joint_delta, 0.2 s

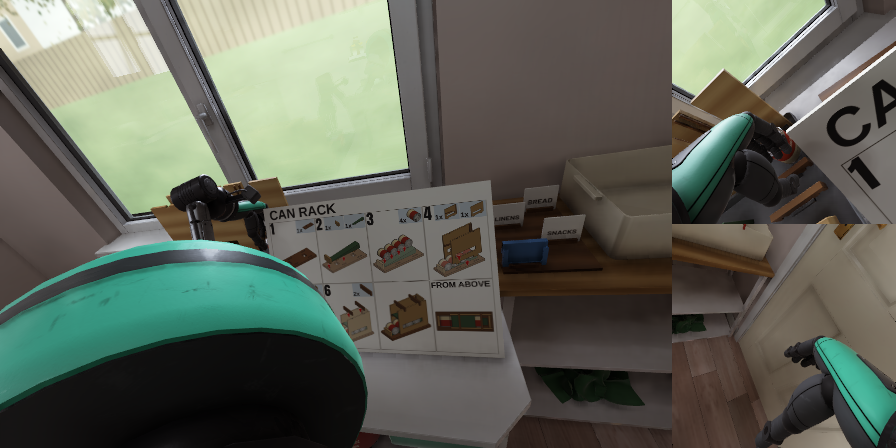R joints 41 33 -20 133 27 -105 37, 499 -173 169, 0 0 -100, 100 0 0, 96, tips 15 -12 123, 21 106 124, 4 106 125, -13 107 122, -28 104 102. L joints 2 30 87 107 36 -100 -16, 187 702 153, 0 -1 -100, -67 -74 0, 28, tips 15 -25 124, 21 -68 125, 4 -69 125, -12 -69 122, -28 -71 109. Torso joints 129. Base. Head 63 27. Camera 168 82 520, 26 80 -54, 86 -45 -25

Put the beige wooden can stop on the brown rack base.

R499500499500499501500500 L470498542464486456480501t500500500i500500500l500500500 B500500500
